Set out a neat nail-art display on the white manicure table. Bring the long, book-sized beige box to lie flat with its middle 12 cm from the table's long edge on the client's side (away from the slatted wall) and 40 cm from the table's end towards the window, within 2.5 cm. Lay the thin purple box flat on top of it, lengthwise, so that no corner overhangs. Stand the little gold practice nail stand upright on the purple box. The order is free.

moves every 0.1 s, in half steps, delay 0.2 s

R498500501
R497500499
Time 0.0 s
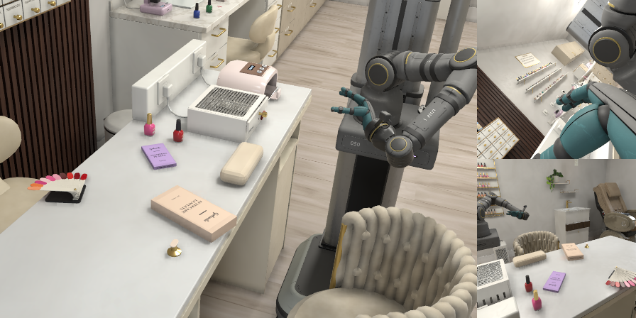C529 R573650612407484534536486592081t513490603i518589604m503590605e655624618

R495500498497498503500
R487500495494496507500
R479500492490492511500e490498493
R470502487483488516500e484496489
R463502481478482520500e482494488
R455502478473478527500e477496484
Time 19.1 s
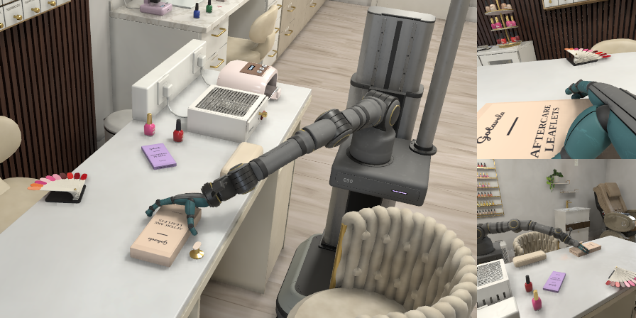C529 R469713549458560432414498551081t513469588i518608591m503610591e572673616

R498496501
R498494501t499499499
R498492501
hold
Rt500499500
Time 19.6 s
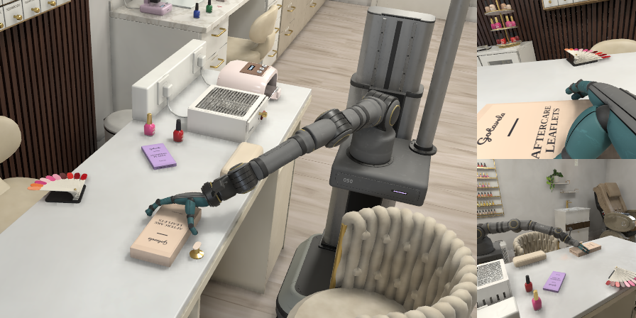C529 R469713549458560432414498552081t512469588i518608591m503609592e572673616

Rt501500501
hold
Rt501502502
R500498500i500498502m501498502
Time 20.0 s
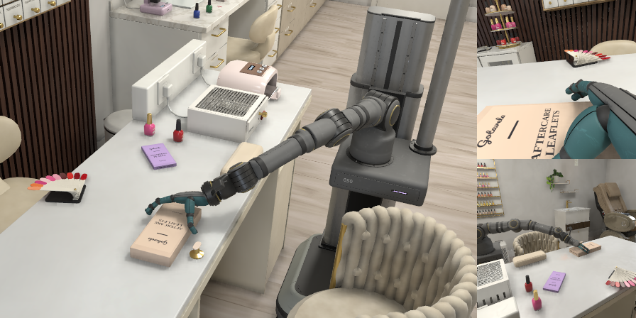C529 R468712549457560432414498552081t512469589i518608591m503609592e572672616

R500484500t500507506i500492506m501492506
R499466503502498499500t500511509i500487509m500488509
R497446517510496498500t500510508i500487509m500488509
R495438537521490497500t500507505i500490507m500489507
R488450567539484498500t500505502m500494503
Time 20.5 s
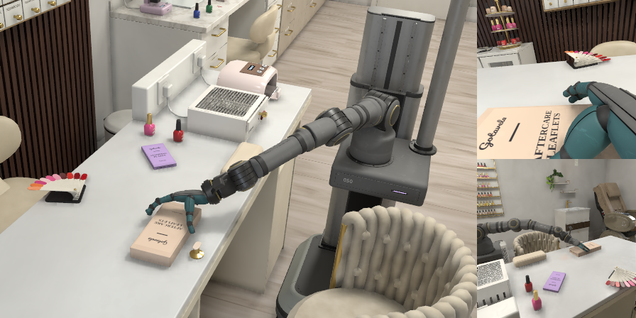C529 R468710549458560432414497551081t513475595i518601597m504602598e572671616

R483470591554478498500t500505502m500496502
R478488608565476498500t500506503
R478494613570474495500t500499500i500498501m500497501
R477498615573474496500t500494497i500501499m500499500
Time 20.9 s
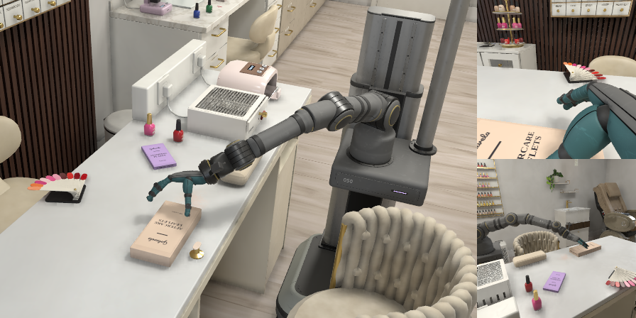C529 R467703558463572441411490544081t513484600i518590604m503592604e572660620

R478500617573474496500t500501500
R478500617573474496500t500504502m500501500
R478500617573474496500
R477502615571474497500
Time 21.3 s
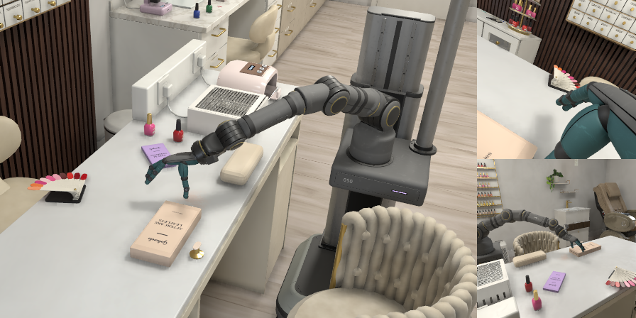C529 R463703578471590469406478524081t513483600i518588605m504590605e569653627

R477502615571474497500
R477504615573474496500
R479504615573474496500t500501500
R479506616573474496500
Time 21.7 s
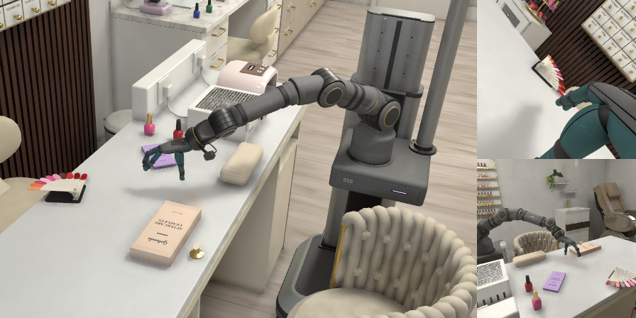C529 R459703598474597503403474500081t513487602i518587605m503591605e566650633

R479506616571474497500
R480506612569474498500
R482506607566476497500
R484506588554480498500
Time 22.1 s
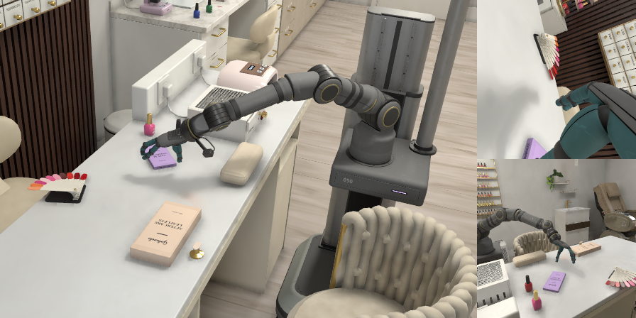C529 R456704618473588538405481475081t513488602i518587605m503591605e565649637

R490504566540486497500
R494502540526492499500
hold
hold
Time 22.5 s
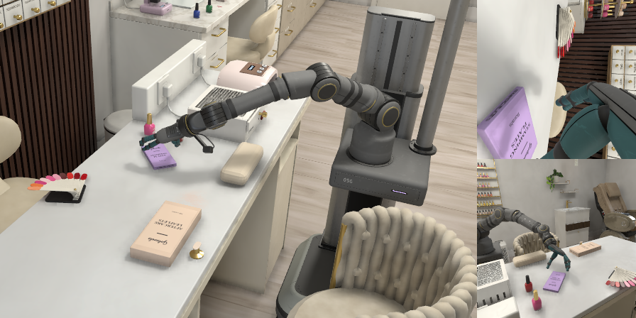C529 R453705635468573561409493460081t513488602i518587605m503591605e564649638

hold
hold
R498510505
R494520511497500499500
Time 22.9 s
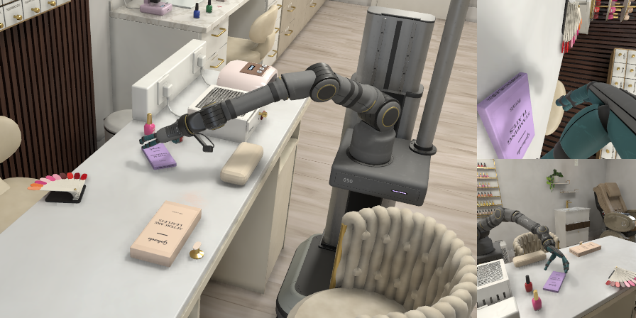C529 R452705637467569564409496458081t513488602i518587605m503591605e564649638

R492532517
R492538517
R494540511
R496538506
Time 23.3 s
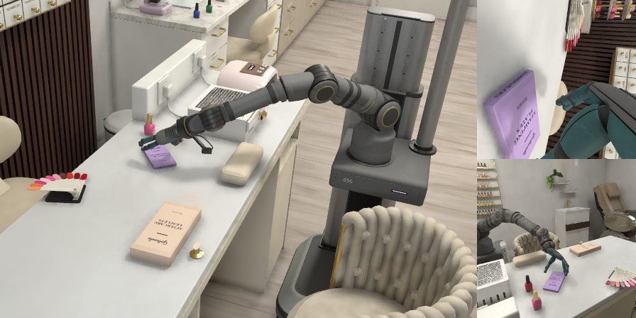C529 R451708639467570564409496458081t513488602i518587605m503591605e563650639

R499534503
R500528500
R500518500
hold
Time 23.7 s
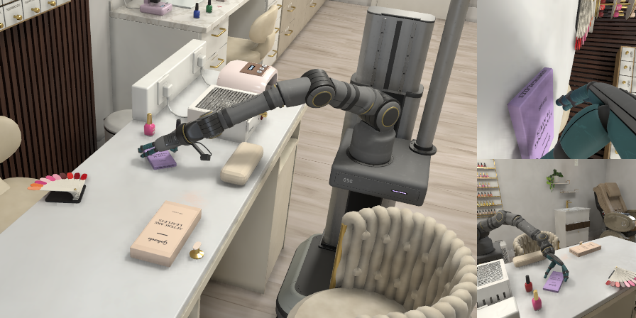C529 R451714640467570564409496458081t513488602i518588605m503591605e561653638

hold
hold
Rt500502501i500497501m500496501
Rt500507502i500491501m500491501
